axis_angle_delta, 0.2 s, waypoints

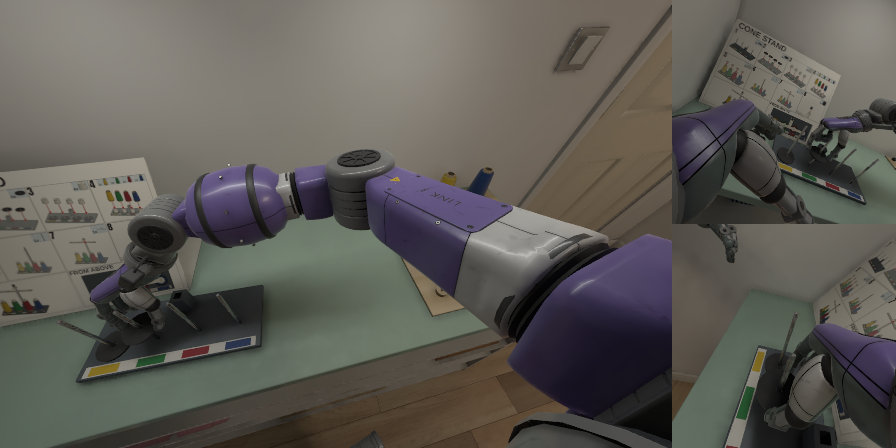R 467 196 77, -29 16 -94, 47 88 0, 32, tips 15 14 125, 15 78 125, 6 44 63, -10 42 56. L 336 395 176, 6 -86 -50, -100 -7 0, 96, tips 15 12 123, 21 -106 124, 4 -106 125, -13 -107 122. Base. Head -29 46. Camera 165 -39 491, 61 -34 -72, -48 -87 0

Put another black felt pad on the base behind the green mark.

right position: 0.0 0.0 -3.4; rotation: 0.33 -0.68 -0.66 0.2; gripper: 1.7; thumb: 0.0 1.2 -0.1; index: 0.1 -1.2 -0.1; middle: 0.0 0.0 0.0; ring: 0.0 0.0 0.0
left position: 0.1 0.0 0.0
base: 0.0 0.0 0.0
head: 0.1 0.0
